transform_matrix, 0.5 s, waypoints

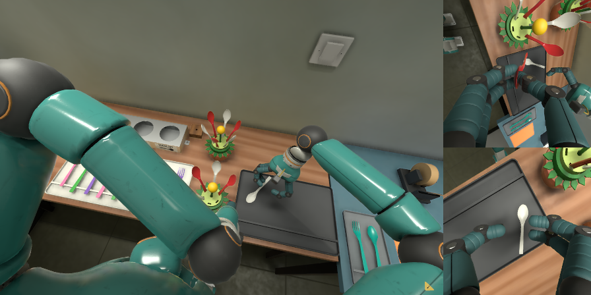R 428 -219 973, -27 24 -93, 42 90 11, 31, tips 0 -25 130, 12 23 131, -12 24 131. L 278 -112 1073, 43 -2 -90, 89 -16 43, 0, tips 0 4 145, 12 -7 146, -12 -5 146. Base. Camera 150 -108 1588, 54 10 -84, 25 -97 5
right matrix: -0.865 0.424 -0.269 0.428 0.367 0.900 0.238 -0.219 0.343 0.107 -0.933 0.973; gripper: 0.031; thumb: 0.000 -0.025 0.130; index: 0.012 0.023 0.131; middle: -0.012 0.024 0.131
left matrix: 0.153 0.888 0.433 0.278 0.987 -0.159 -0.022 -0.112 0.050 0.430 -0.901 1.073; gripper: 0.000; thumb: 0.000 0.004 0.145; index: 0.012 -0.007 0.146; middle: -0.012 -0.005 0.146
base: 0.000 0.000 0.000

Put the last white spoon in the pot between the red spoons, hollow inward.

right matrix: -0.875 0.482 -0.038 0.468 0.481 0.876 0.036 -0.213 0.051 0.013 -0.999 0.906; index: 0.012 0.023 0.130
left matrix: 0.047 0.971 0.236 0.275 0.999 -0.047 -0.008 -0.051 0.004 0.236 -0.972 1.072; thumb: 0.000 -0.018 0.132; index: 0.012 0.011 0.137; middle: -0.012 0.013 0.137
